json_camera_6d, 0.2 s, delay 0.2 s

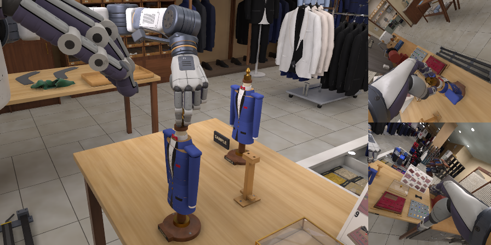R -105 -12 255, 32 81 49, 88 -44 16, 96, tips 15 -12 123, 21 106 124, 4 106 125, -13 107 122, -28 104 102. L -6 -13 738, 0 91 41, -14 -40 90, 29, tips 15 -25 124, 24 -69 125, 7 -69 125, -10 -41 63, -22 -39 57. Camera 1458, 0 -92 -40
{"right": {"position": [-0.105, -0.012, 0.255], "rotation": [-0.348, -0.377, 0.858, 0.883, -0.440, 0.164], "gripper": 0.096, "thumb": [0.015, -0.012, 0.123], "index": [0.021, 0.106, 0.124], "middle": [0.004, 0.106, 0.125], "ring": [-0.013, 0.107, 0.122], "little": [-0.028, 0.104, 0.102]}, "left": {"position": [-0.006, -0.013, 0.738], "rotation": [-0.990, 0.058, -0.131, -0.143, -0.404, 0.903], "gripper": 0.029, "thumb": [0.015, -0.025, 0.124], "index": [0.024, -0.069, 0.125], "middle": [0.007, -0.069, 0.125], "ring": [-0.010, -0.041, 0.063], "little": [-0.022, -0.039, 0.057]}}

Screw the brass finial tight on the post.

{"right": {"position": [-0.105, -0.012, 0.254], "rotation": [-0.347, -0.378, 0.858, 0.883, -0.439, 0.164], "gripper": 0.096, "thumb": [0.015, -0.012, 0.123], "index": [0.021, 0.106, 0.124], "middle": [0.004, 0.106, 0.125], "ring": [-0.013, 0.107, 0.122], "little": [-0.028, 0.104, 0.102]}, "left": {"position": [-0.007, -0.012, 0.736], "rotation": [-0.642, 0.310, -0.702, -0.767, -0.261, 0.586], "gripper": 0.029, "thumb": [0.016, -0.026, 0.124], "index": [0.024, -0.070, 0.125], "middle": [0.007, -0.069, 0.125], "ring": [-0.010, -0.041, 0.066], "little": [-0.022, -0.039, 0.059]}}
